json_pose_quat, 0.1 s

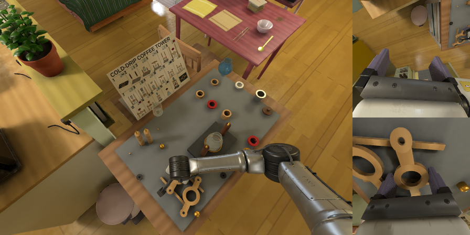R 329 -55 42, 0 0 -100, 72 70 0, 73. L 331 498 570, 0 0 -100, 0 -100 0, 94. Base. Head -15 63. Camera 221 -16 839, 43 -11 -89, -25 -97 0
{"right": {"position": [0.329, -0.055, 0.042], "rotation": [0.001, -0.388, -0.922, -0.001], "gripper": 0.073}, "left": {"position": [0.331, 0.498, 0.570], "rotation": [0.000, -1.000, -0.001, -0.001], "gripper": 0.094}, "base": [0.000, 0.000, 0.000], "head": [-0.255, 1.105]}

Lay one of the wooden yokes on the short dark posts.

{"right": {"position": [0.338, -0.055, 0.067], "rotation": [0.001, -0.364, -0.931, -0.001], "gripper": 0.060}, "head": [-0.252, 1.105]}
